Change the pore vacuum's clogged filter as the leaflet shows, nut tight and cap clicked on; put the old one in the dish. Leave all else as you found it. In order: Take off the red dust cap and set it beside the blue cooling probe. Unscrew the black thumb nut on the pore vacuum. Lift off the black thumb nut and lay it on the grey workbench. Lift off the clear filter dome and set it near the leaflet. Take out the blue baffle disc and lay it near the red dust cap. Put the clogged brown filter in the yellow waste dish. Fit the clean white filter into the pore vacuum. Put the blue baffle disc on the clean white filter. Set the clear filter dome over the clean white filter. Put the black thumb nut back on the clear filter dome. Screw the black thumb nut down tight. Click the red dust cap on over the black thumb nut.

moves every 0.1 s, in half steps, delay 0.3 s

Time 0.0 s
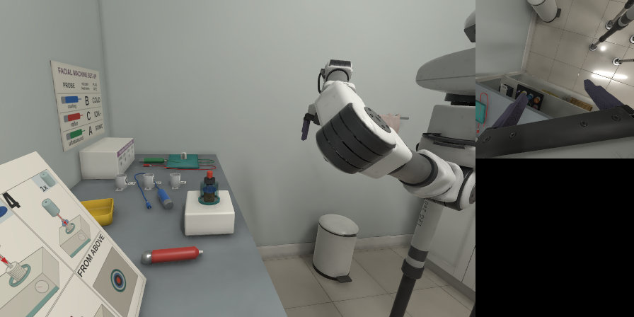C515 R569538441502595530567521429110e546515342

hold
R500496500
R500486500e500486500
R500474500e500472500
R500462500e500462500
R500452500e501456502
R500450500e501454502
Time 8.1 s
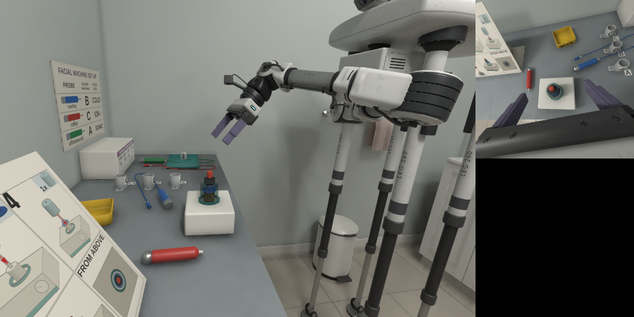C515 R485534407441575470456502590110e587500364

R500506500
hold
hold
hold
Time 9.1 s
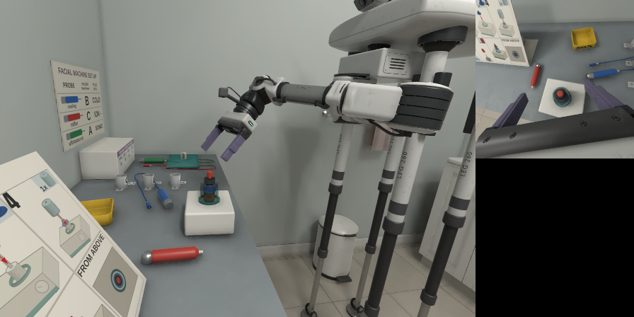C515 R483541403443574464447500585110e585502364

R493544500500500500460
R497532499500500500467
R500522500
R500514500
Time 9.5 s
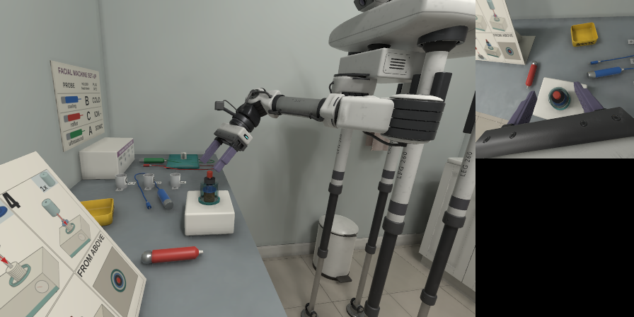C515 R481551403443574464447500585070e583509364

R500506500
R500502500
hold
hold
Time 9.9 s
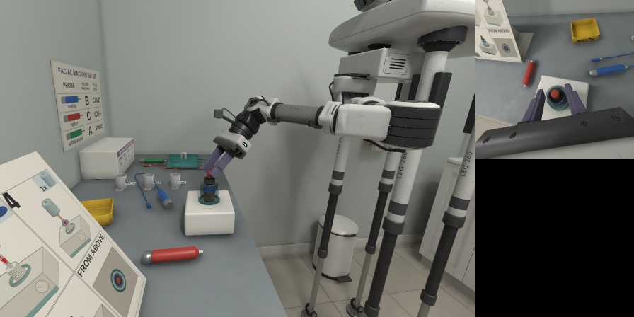C515 R481555403443574464447500585040e583510365

hold
hold
R500500500500500500460
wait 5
R500500500
hold
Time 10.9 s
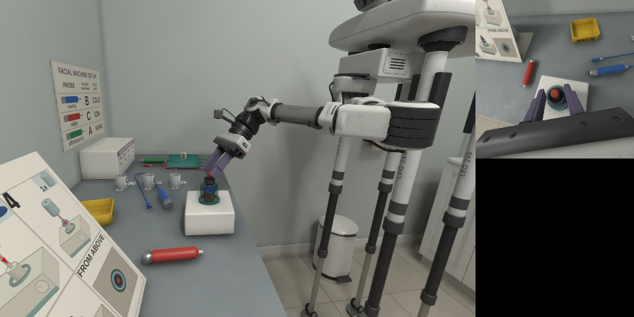C515 R481555403443574464447500585022e583510365

R500494500
R500480500
R494468509
R481468525
R464488544499502498500
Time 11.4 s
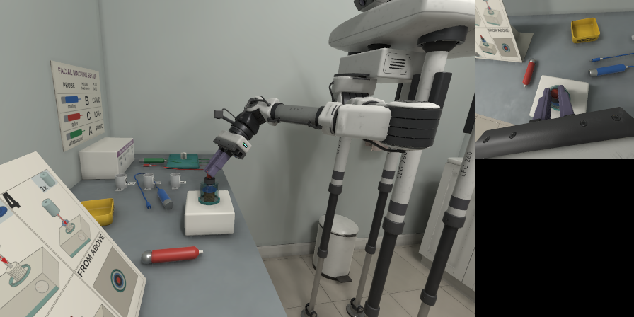C515 R481554403443574464447500585015e583510364

R451522560
R444546567
R443554570
R445554571501502502500
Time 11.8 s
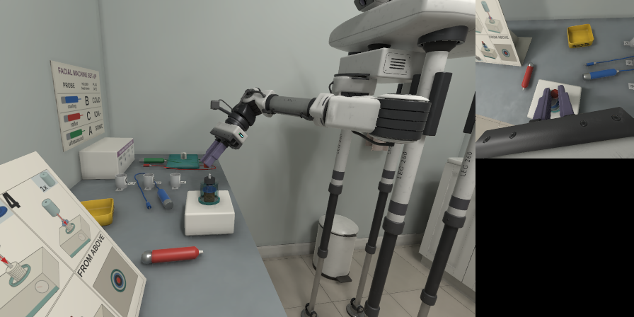C515 R475550410443574464447500585015e570508367

R445554571
R447560568
R451568560500502500500
R462578547e454536539
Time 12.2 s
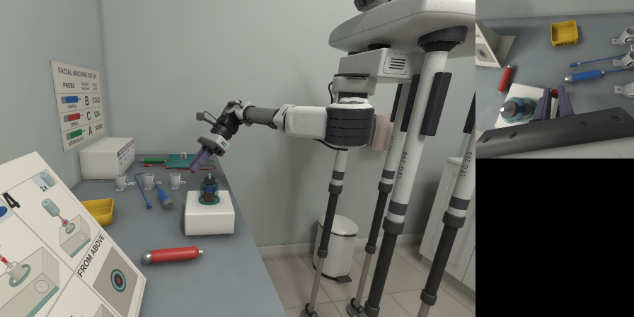C515 R463562425443574465448500585015e551515376

R474584532e471538529
R486574519e484538523
R494554509e495526511
R499532503
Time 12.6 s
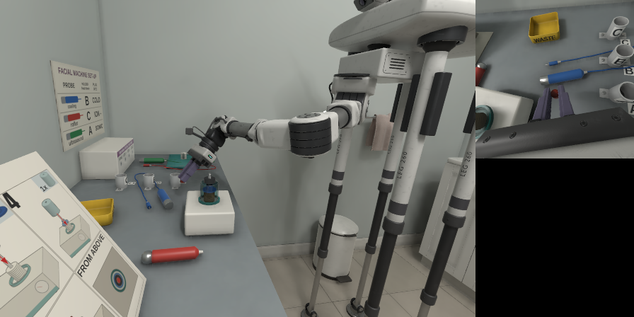C515 R453578437443574465448501586015e539524385

hold
hold
hold
R499500498
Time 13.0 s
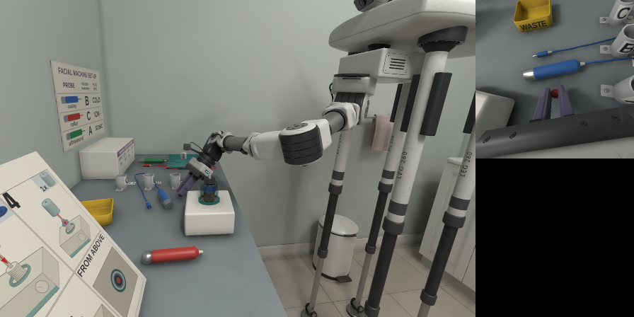C515 R452588439442574465449500586015e539528387

R499502498
R500508500
R500512500
R500510500
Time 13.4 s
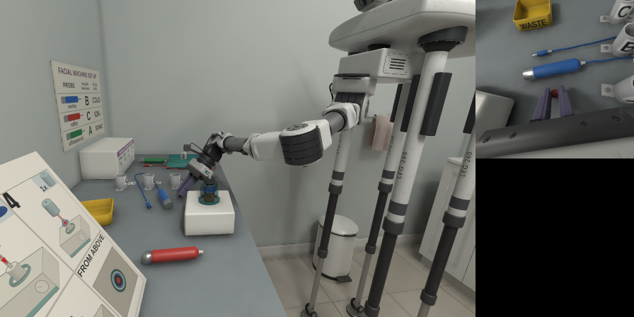C515 R452588439442574465449500586015e539528387

R500506500
R500506500
R500506500
R500506500
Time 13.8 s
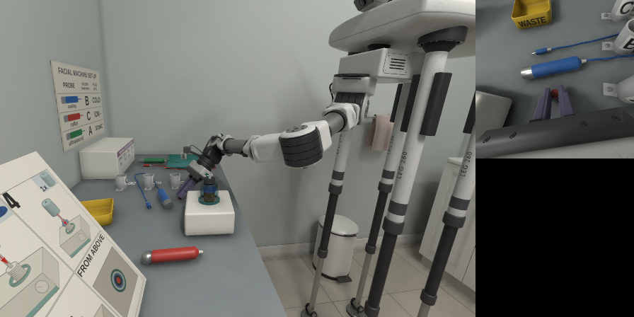C515 R452590439442574465449500586015e539529387

R500500500
hold
hold
hold
hold
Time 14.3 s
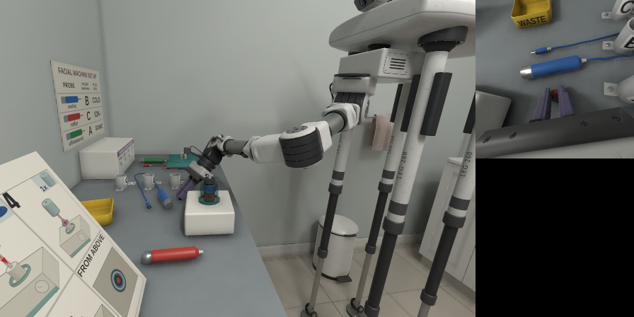C515 R452590439442574465449500586015e539529387

hold
R498500501500500500534
hold
hold
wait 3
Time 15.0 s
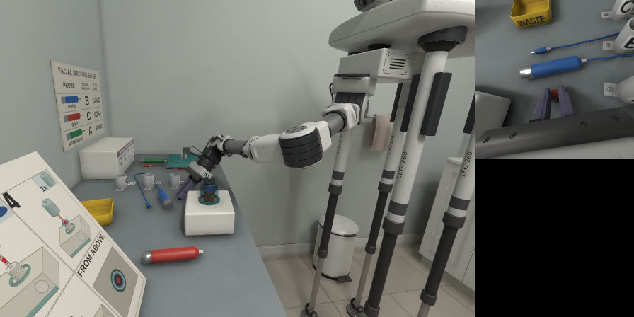C515 R452590439442574465449500586030e539529387

R503492501
R508474504
R513452501497508495500
R516432492485526481500
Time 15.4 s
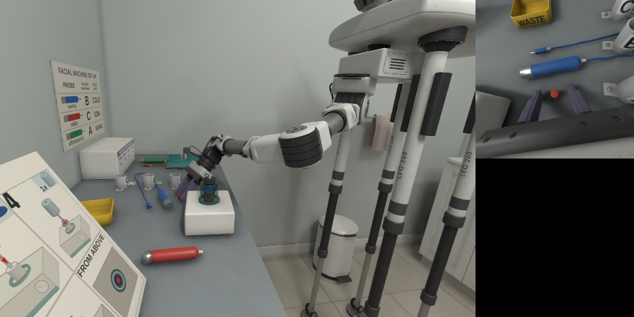C515 R452590439442574465449500586049e539529387

R518426480471548469500
R524440474464568457500
R526456468460578452500
R527462465460584452500
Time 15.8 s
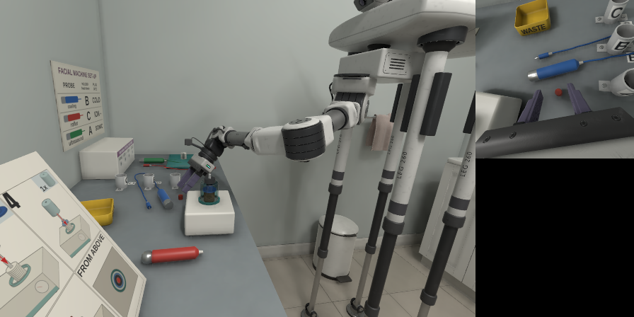C515 R455579438445576467461512591049e540516383

R527462465463588453500
R526462468467590455500
R526462468468590456500
R527462465472592459500
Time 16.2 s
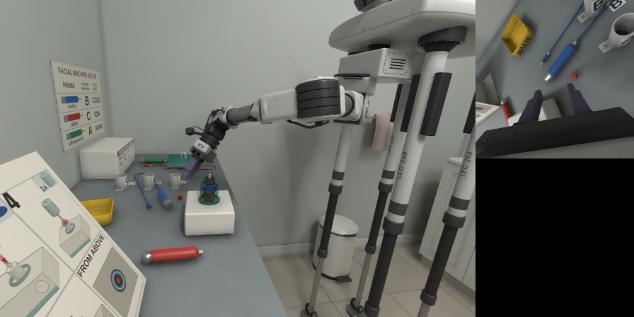C515 R460568431455585473527542586049e546494380

R527462465476596461500
R527462465479598461500
R528460467481598465500
R528460467485598467500
